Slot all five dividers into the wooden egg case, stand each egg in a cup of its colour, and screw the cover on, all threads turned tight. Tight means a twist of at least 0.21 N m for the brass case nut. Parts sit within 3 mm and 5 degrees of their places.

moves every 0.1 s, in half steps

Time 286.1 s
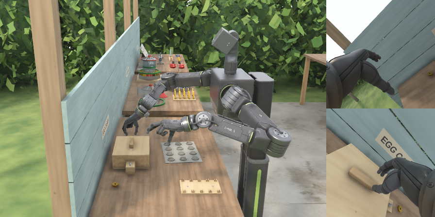C518 R454682696500600500400500496034t513516605i520563606m506563605r492534555l482533549e508626765 L496639577443582503582557496081t513511603i520411604m505410605r492466556l482468550e611635561

R483484633500510500500i500501500m500502500l500500501e545480590
R484494640500510500500t500498500i500502500l500500501
R483498643500510500500l500500501
R483498643500510500500i500502500m500501500
R483500643500512500500t500499500
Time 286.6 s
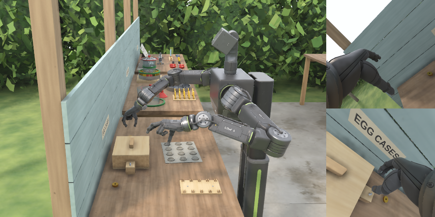C518 R450681723500600499400500502038t513514605i520565606m506565606r492534555l482533550e518623782 L496639578443582503582557496081t513511603i520411604m505410605r492466556l482468550e611635561

R483500643502512499500t500499500m500502500e557488562
R483500643503510500500t500499500i500501500e553486555
R482504642501510502500t500498500e549486547
R483522628501510502500t500499500
R488544608500508500500
